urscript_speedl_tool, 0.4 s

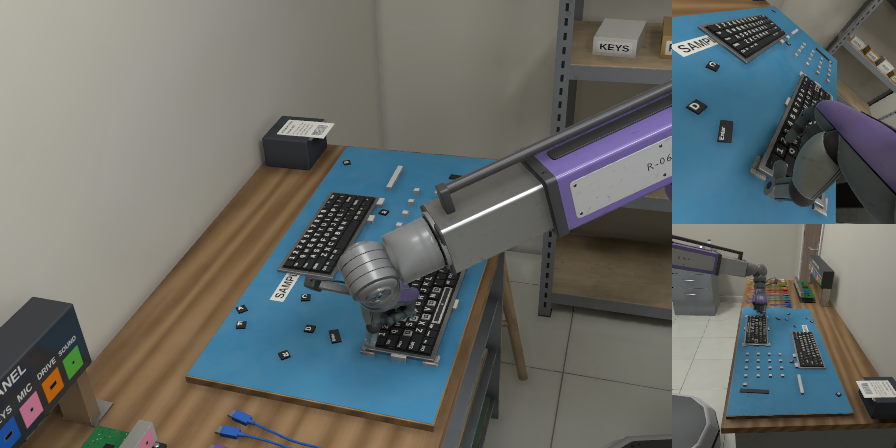R 1 832 977, -8 100 1, 35 2 94, 11, tips 17 26 104, 17 70 106, 7 34 80, -8 29 71, -17 31 64. Base. Camera 872, -4 54 84, 100 8 0

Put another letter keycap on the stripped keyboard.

speedl(in_tool([0.216, 0.007, 0.022, -0.02, -0.15, -0.10]), a=5)
rq_move(223)
set_thumb([0.000, 0.000, 0.000])
set_index([0.000, 0.000, 0.000])
set_middle([0.000, 0.002, 0.006])
set_ring([-0.001, 0.004, 0.010])
set_little([0.000, -0.001, 0.008])
set_base([0.000, 0.000, 0.000])
